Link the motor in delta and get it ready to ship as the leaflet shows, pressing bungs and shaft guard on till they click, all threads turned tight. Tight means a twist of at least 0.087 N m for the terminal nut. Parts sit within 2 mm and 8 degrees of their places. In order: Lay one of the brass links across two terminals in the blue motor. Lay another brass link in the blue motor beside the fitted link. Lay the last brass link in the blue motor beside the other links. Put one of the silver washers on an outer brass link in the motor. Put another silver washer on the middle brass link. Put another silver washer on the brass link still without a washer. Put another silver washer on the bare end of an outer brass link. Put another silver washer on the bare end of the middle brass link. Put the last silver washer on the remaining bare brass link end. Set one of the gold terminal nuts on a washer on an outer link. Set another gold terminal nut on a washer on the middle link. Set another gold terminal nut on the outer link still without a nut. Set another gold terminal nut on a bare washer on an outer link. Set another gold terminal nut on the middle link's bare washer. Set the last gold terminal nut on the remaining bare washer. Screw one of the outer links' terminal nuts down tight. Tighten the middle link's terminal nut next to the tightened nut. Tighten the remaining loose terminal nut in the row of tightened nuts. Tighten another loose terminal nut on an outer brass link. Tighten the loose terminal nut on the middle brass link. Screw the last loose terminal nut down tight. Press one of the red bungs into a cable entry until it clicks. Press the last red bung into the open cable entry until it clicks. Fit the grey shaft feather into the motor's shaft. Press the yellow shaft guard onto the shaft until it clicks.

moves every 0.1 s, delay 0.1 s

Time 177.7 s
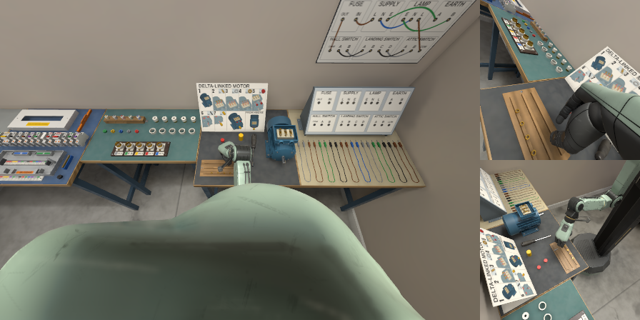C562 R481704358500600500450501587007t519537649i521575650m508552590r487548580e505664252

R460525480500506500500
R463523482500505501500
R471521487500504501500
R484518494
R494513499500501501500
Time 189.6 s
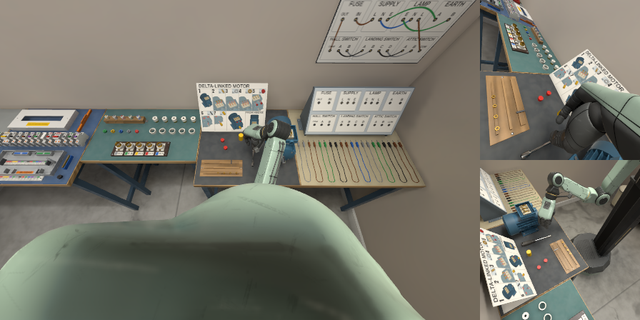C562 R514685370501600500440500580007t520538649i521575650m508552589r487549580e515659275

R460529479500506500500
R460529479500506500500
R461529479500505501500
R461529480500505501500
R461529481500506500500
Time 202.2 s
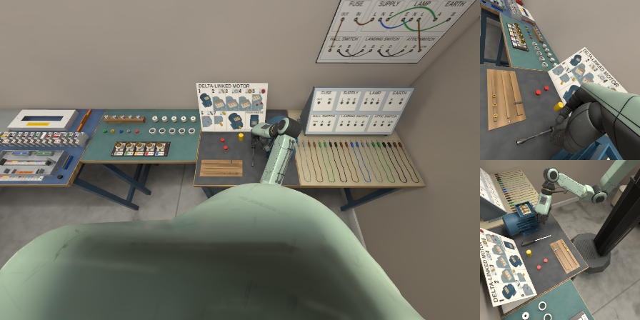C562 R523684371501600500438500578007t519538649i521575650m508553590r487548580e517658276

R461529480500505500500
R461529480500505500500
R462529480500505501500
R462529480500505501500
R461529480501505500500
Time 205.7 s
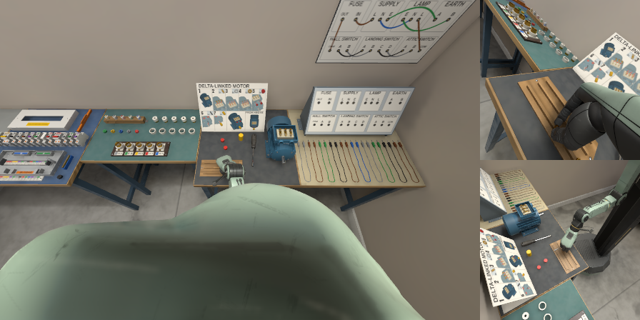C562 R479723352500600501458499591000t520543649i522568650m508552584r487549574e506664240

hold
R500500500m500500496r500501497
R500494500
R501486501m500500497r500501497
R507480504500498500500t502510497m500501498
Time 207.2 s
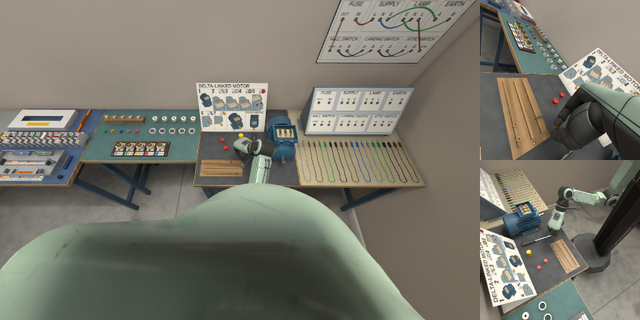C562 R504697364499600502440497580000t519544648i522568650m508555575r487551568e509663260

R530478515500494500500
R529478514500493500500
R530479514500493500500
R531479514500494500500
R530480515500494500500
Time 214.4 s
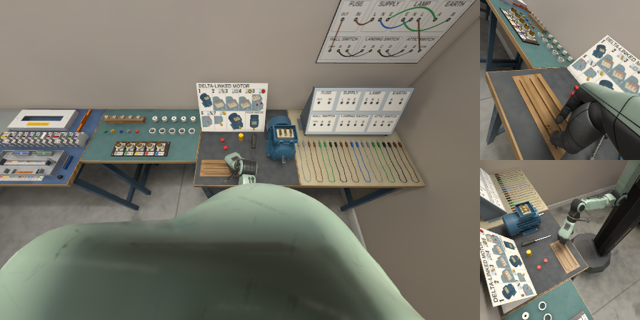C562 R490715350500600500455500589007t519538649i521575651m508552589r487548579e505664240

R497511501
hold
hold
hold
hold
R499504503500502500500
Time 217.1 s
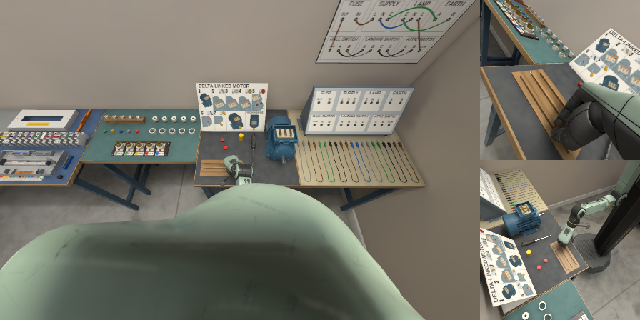C562 R488722352500600500458500591000t519543649i522567651m508552582r487548574e506664240

R500495500m500500496r500501497
R501487500t501509498i501490497r500501497
R506480502500498500500t501507498i501492498m500501497r500501497
R512476506501497500500t501508498
R519475510501496500500i501491497m500501498r500502499
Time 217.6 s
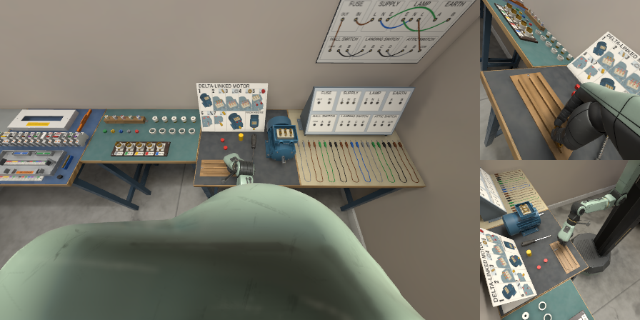C562 R490716352500600500457500590000t519543649i522567651m508553577r487550569e506664241

R524476512500495500500m500501499r500502499
R526476514500494500500t502509497
R526476513500494500500t502510497
R526475513500494500500t502511496i502490496
R526476513500494500500i502489496
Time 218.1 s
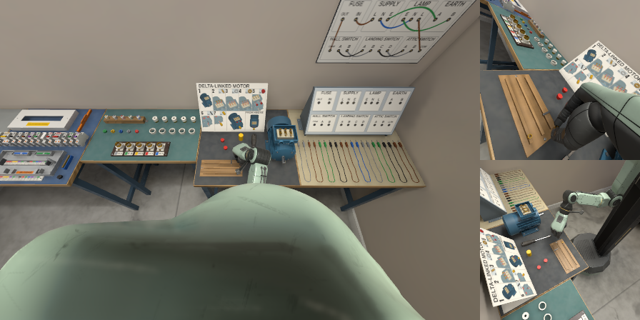C562 R503702359499600502448498585000t519543649i522567651m508554576r487552568e507664251

R526476513499494500500
R526476513500494500500
R526476513500494500500
R526476513500494500500
R526476513500494500500
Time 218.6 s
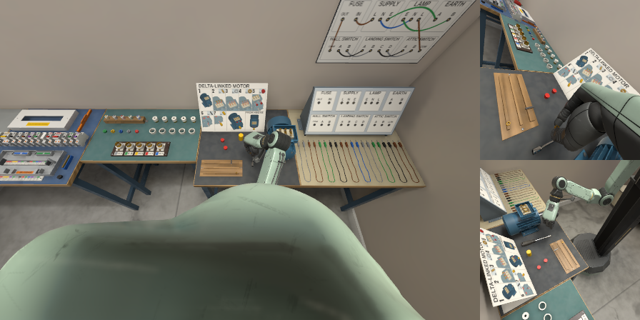C562 R517689366498600502438497578000t519543648i522567650m508554576r487552568e513661266

R527477513500494500500
R528478513500494500500
R527478514500494500500
R527479514500493500500
R529480514500493500500
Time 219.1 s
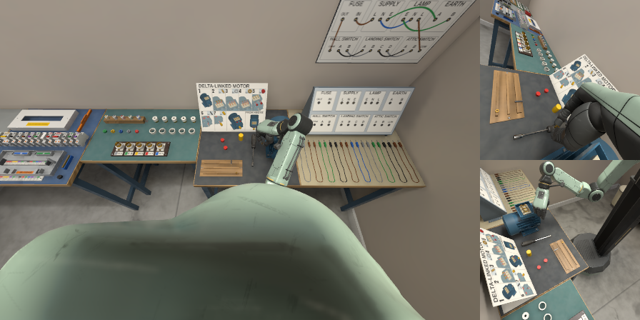C562 R532676373498600502429497570000t519543648i522567650m508554576r487552568e523655282

R530481514500494501500
R530483515500494501500
R531488516501493500500
R532493516501492500500
R532501515501492500500
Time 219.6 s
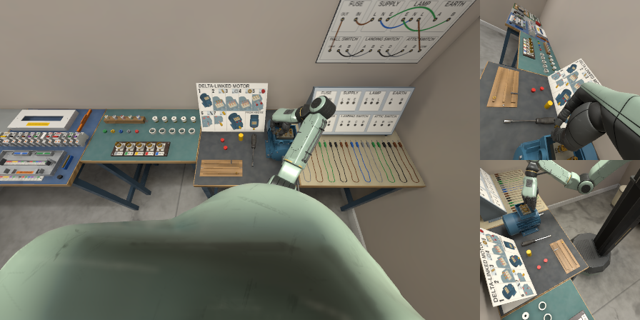C562 R549668382496600503420495560000t519543648i522567650m508554576r487552568e536645296

R531508515501493500500
R526512512500495500500
R519513509500496499500
R510513505501498499500
R503510502
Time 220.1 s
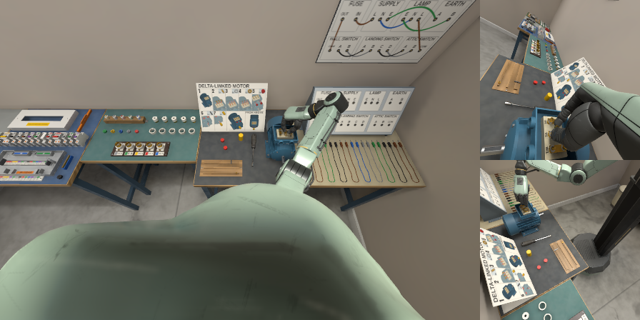C562 R563673388495600502414495551000t519543648i522567650m508554576r487552568e546633305

R500506500
hold
hold
hold
R499501500
R499502500
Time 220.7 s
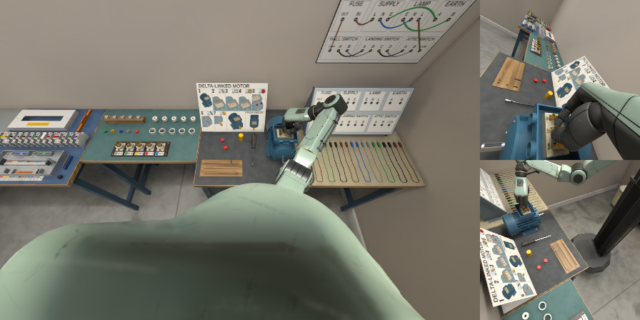C562 R563676388496600503414495551000t519543648i522567650m508554576r487552568e547633305

R499502500
R500501500
R500501500
hold
hold
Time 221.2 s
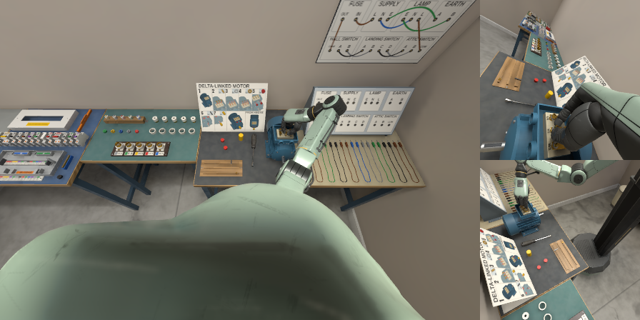C562 R563677388496600503414495551000t519543648i522567650m508554576r487552568e547633305

R500501500
hold
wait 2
R500501500
R500502500
R500502500t503510497
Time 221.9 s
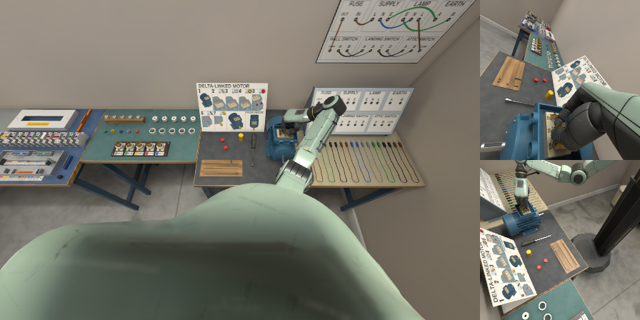C562 R563677388496600503414495551000t519543648i522567650m508554576r487552568e547633305

R500501500
hold
hold
hold
Rt501505499i501494499
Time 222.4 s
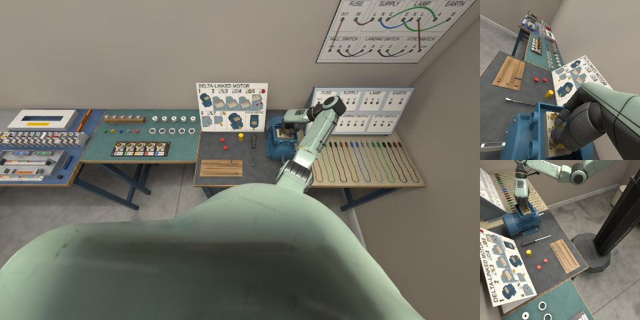C562 R563678388496600503414495551000t520543648i522567650m508554576r487552568e547633305

Rt501500500i500499500
Rt500499500i500501500
hold
Rt500499500i500501500
hold
Rt500496499i499504499
Rt500497500i499504499
Rm500500501r500500501
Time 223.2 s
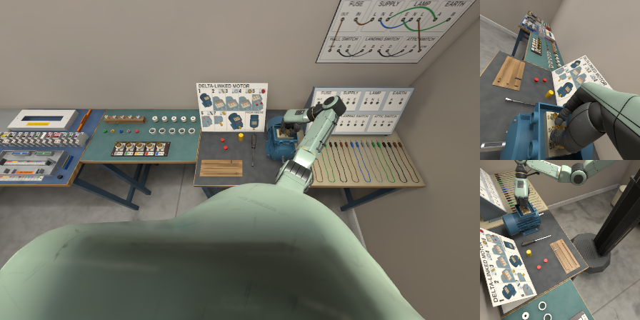C562 R563678388496600503414495551004t520539648i522570650m508554576r487552568e547633305

Ri500503500m500501504r500498505
Rt500501500m500501504
Rm500500502r500498505
Rm500500502
Rm500497505r500499504
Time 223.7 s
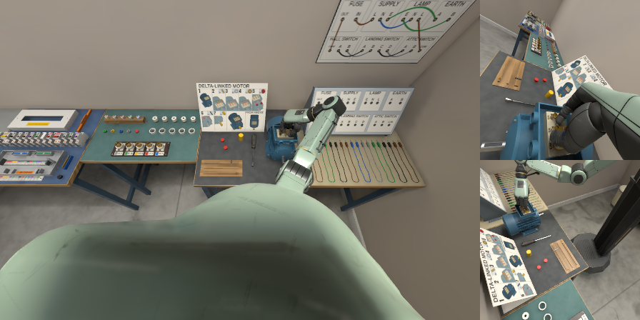C562 R563678388496600503414495551006t520539648i521574650m508555579r487550573e547633305

Rm500498506r500499504
R499496499t500499500i500501500m500500504r500499504
R498487499m500500503r500500503
R491485494500502500500m500500503r500500502
R479491487499505500500m500500503
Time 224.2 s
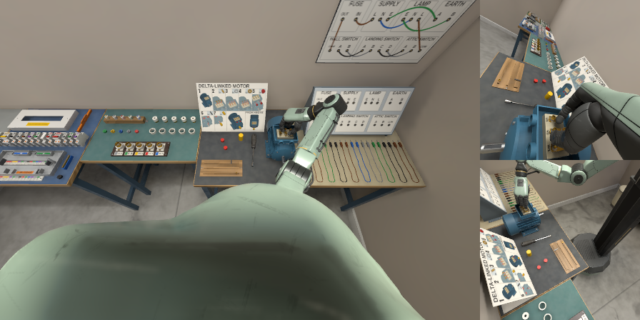C562 R562674388496600503414495551006t520538648i521575650m508553586r487549579e546633305

R470498482499508500500t500499500m500500503
R464500479499509499500
R461501477499510500500
R460505475499510500500
R458511474499511500500
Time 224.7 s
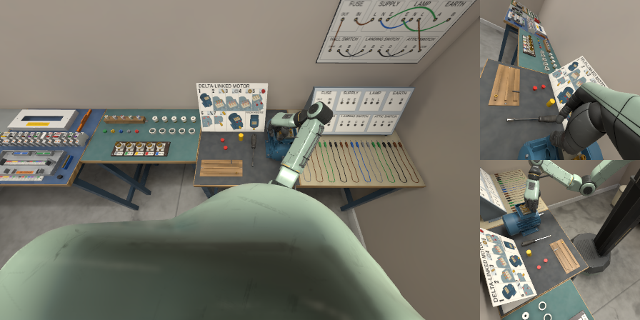C562 R544673377497600503424496565007t520537648i521575650m508552590r487549579e534647293

R458518474499511500500
R459524476499510500500
R462529478499510500500
R465533479499509500500
R467536480499508500500
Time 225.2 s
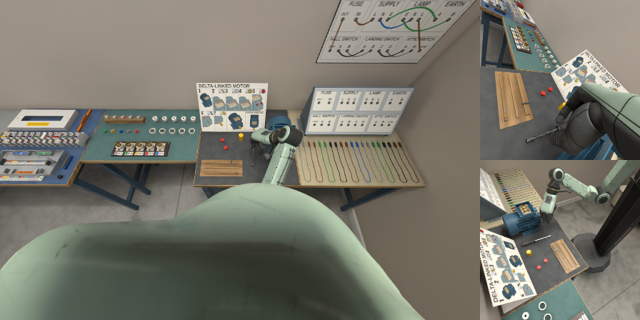C562 R522685364499600501438498579007t520537648i521575650m508552590r487549579e517660271

R468538481500508500500
R469539481500508500500
R470540481500508500500
R471539482500507500500
R474536484500507500500
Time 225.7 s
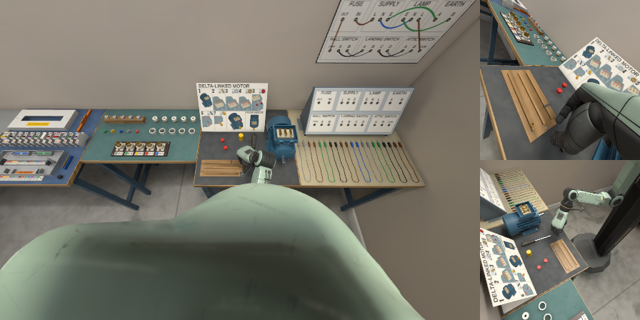C562 R505707353500600500451500587007t520537648i521575650m508552590r487549579e507664248

R480530489500505500500
R489523496500503500500
R496514500
hold
hold
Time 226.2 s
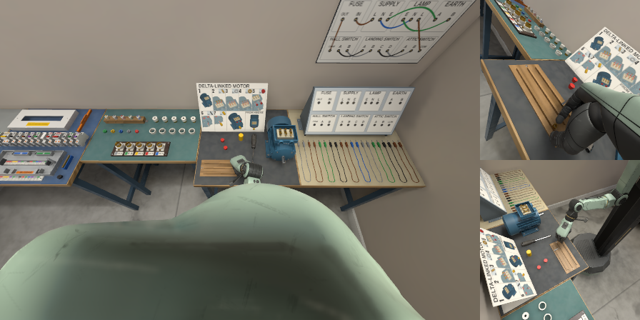C562 R498719349500600500457500590007t520537648i521575650m508552590r487549579e505664239

R500500500
hold
R499502502
R498505505
R497508505500501500500
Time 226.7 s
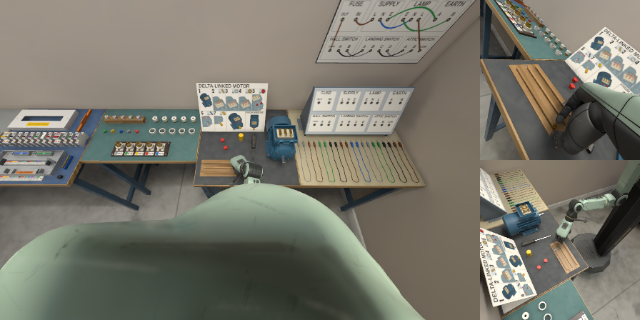C562 R497720350500600500457500590007t520537648i521575650m508552590r487549579e505664239

R498508503
R499505502
hold
Ri499500500
hold
hold
